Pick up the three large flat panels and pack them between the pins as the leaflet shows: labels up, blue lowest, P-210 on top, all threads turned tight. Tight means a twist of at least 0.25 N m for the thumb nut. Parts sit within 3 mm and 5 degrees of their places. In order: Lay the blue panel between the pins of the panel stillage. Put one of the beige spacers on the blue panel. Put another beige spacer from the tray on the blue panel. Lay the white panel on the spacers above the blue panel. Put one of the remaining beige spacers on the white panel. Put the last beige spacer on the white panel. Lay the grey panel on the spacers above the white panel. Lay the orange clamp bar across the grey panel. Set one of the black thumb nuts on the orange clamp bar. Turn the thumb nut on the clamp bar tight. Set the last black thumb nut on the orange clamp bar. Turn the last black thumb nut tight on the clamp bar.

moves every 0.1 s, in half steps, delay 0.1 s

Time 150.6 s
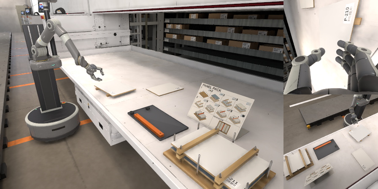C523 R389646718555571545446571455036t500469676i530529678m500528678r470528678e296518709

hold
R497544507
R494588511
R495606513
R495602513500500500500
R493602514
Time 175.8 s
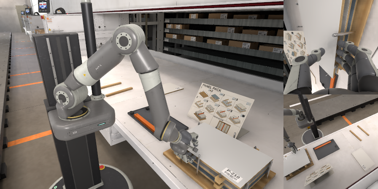C523 R562661446558571540442570459036t500469676i530529678m500529678r470529678e487520428

R485470489
R470444484498500502500t500498500i500501500m500502500r500501500e457450511
R468436511494500509500
R478446550488500519500
R486470566485502524500m500500499
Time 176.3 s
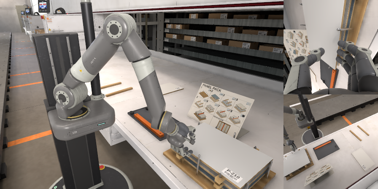C523 R556649447554575538439566457039t500468676i530530678m500531679r470530679e479510431

R485488565484502522500
R484496561486500521500
R486498558488500521500
R487498554488502519500
R487500554486502519500
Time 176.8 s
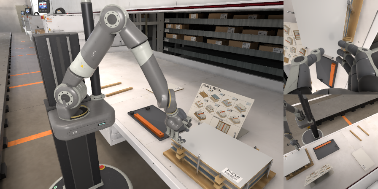C523 R552647463538588527427547451039t500467676i530530678m500530678r470530679e472503447

R487500556486502519500e492502586
R486500558486502519500e492506579
R486500558486502521500e492510579
R484500569485502524500e495516583
R480500578481502527500e497522580
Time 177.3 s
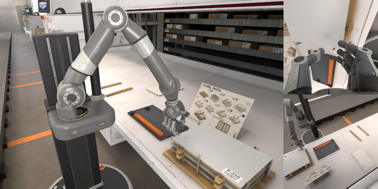C523 R548647479521596515419526447039t500467676i530530678m500530678r470530679e470503469

R479500582480502529500e502528577
R481500582480502529500e508538576
R485500556486502521500
R493502524494502509500
hold
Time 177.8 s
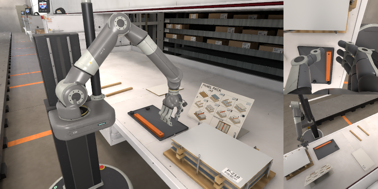C523 R543647497500600500416500446039t500467676i530530678m500530678r470530679e470510488

hold
hold
B495500500
B485500500
R498498502 B473500500
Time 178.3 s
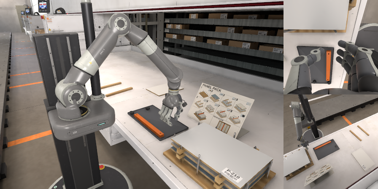C523 R542647498500600500415500447039t500467676i530530678m500530678r470530679e470511489

B462500500
B452500500
B445500499
B440500499
B437500500
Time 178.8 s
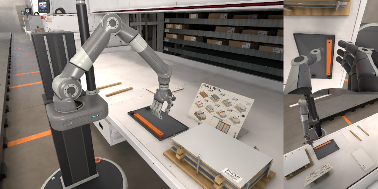C523 R529647519500600500415500447039t500467676i530530678m500530678r470530679e459511508

B437500500
B439500500
B445500499
B452500499
B461500500
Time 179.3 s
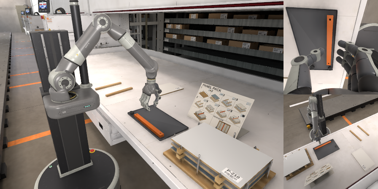C523 R512647547500600500415500447039t500467676i530530678m500530678r470530679e441511536

B473500500
B485500500
hold
hold
hold
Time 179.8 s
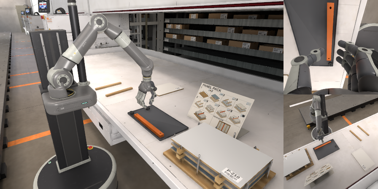C523 R506647555500600500415500447039t500467676i530530678m500530678r470530679e434511547

hold
R500544502
R503590503
R503610505
R503604503
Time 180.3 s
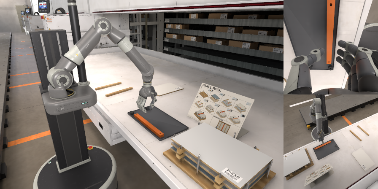C523 R507659556499600499415499447039t500467676i530530678m500530678r470530679e439516549

R501604504
R503598503
R500562502
R498520500502498498500
hold
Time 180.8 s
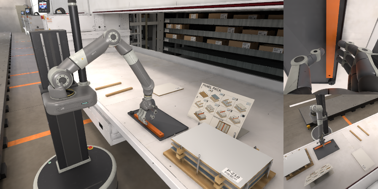C523 R508682557499600499416499446039t500467676i530530678m500530678r470530679e450532553

R500498500
R500502500
R500514500
R500528500
R500532500
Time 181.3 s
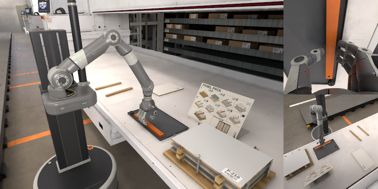C523 R508684557500600500416500446039t500467676i530530678m500530678r470530679e451532552

R498530498
R498518500
Rr500501500
Rr500502500
R498504498t500504500i500497501m500498501r500496500
Rt500510500i500496500m500491500
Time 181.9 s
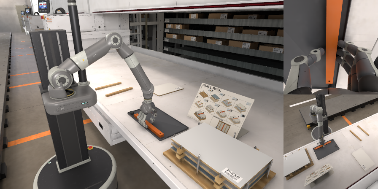C523 R508688557500600500416500446038t500467676i530529678m500529677r470529678e453537553

Rt500505500i500496500m500496500r500496500
Rt500499500i500495500m500500501r500499500
Rt500507498i500497499m500497499r500497499
Rt500516495i500494498m500493498r500493498
Rt500522492i500491497m500490497r500490497
Ri500490497m500490497r500490497
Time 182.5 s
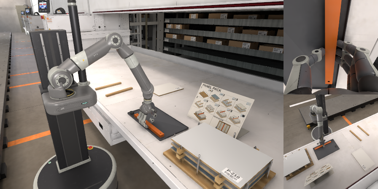C523 R508689557500600500416500446030t500472676i530525678m500525678r470525678e453537553

Rt500521492i500489497m500489497r500489497
hold
hold
R500462500
R500426498
R503408497502498500500
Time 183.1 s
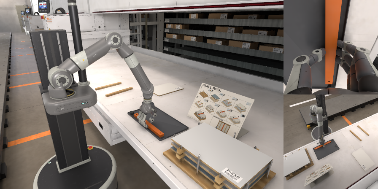C523 R507686557500600500416500446028t500473675i530525678m500525678r470525678e452535553

R509412494500490500500
R525418484500474500500
R540428475500458500500
R552448466500446500500
R556466466500440500500
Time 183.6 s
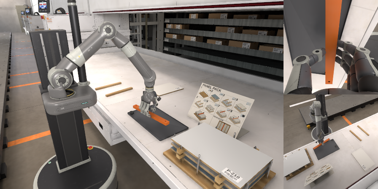C523 R512663553501600501428501431028t500473675i530525678m500525678r470525678e446521546

R556474466500440500500
R556476464500442500500
R554476464500442500500
R554476466500440500500
R554476466500440500500
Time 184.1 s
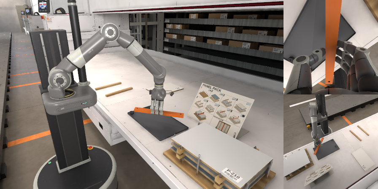C523 R528656544500600500476500403028t500473675i530525678m500525678r470525678e452523534

R556478466500442500500
R556478464502440498500
R554478464502440498500
R554476464500440500500
R551478469500444500500
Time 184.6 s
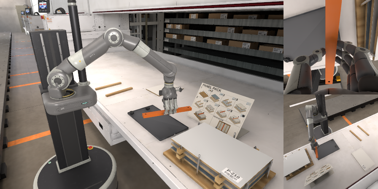C523 R543650534500600500533500406028t500473675i530525678m500525678r470525678e459528523

R531488481500466500500
hold
R500498502
hold
hold
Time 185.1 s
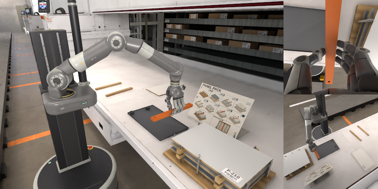C523 R550647530500600500557500418028t500473675i530525678m500525678r470525678e463533519

B505500500
B515500500
B525500500
B535500500
B544500501
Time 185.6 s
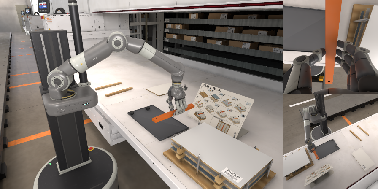C523 R553647525500600500557500418028t500473675i530525678m500525678r470525678e466533514

B551500501
B557500501
B562500501
B566500501
B567500500
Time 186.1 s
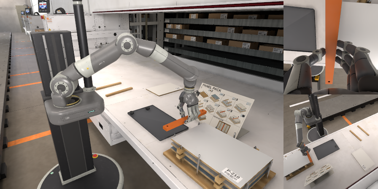C523 R568647501500600500557500418028t500473675i530525678m500525678r470525678e481533490

B566500501
B564500501
B560500501
B556500500
B549500500
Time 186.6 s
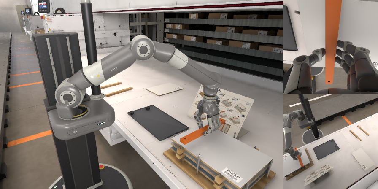C523 R587647471500600500557500418028t500473675i530525678m500525678r470525678e500533460

B540500500
B531500501
B521500501
Rt500520493m500488496 B511500500
hold
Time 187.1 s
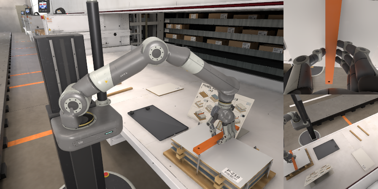C523 R598647454500600500558501418028t500473675i530525678m500525678r470525678e511533443

hold
hold
R500498498
hold
hold
R500500500
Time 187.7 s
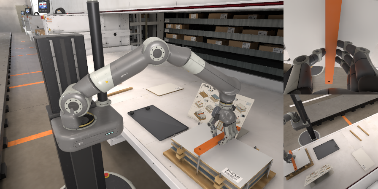C523 R599647453500600500558500418028t500473675i530525678m500525678r470525678e511533442

R503510505498500498500
R506520511495500497500
R506516511497500497500
hold
hold
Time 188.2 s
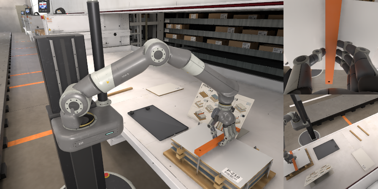C523 R600650455502600498558498418028t500473675i530525678m500525678r470525678e512535444

hold
R500506498
R498514498
R498518498
R500516500
